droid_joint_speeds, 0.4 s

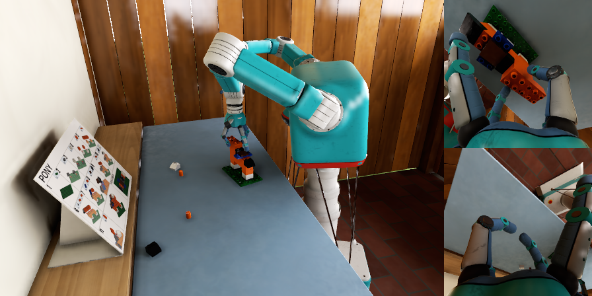R joints 81 88 -58 119 105 -95 -55, 396 -345 200, 1 0 -100, -29 96 -1, 11, tips 0 -13 111, 96 0 108, 0 12 111, -92 0 112. L joints 127 42 -109 123 -69 54 129, 343 86 125, 1 0 -100, 79 61 1, 45, tips 0 29 123, 90 0 114, 0 -29 123, -92 0 112. Torso joints 304. Base. Camera 126 1216 651, 21 -88 -43, -98 -21 -5

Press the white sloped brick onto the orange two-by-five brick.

[0.00, 0.00, 0.00, 0.00, 0.00, 0.00, 0.00, 0.91, 0.000, 0.000, 0.000, 0.000, 0.000, 0.000, 0.000, 0.000, 0.000, 0.000, 0.000, 0.000, 0.01, 0.11, 0.12, -0.16, 0.18, 0.21, -0.37, 0.63, 0.000, 0.003, 0.000, 0.007, 0.000, -0.006, 0.000, 0.000, 0.000, -0.003, 0.000, 0.000, 0.000, 0.000, 0.000, 0.000]
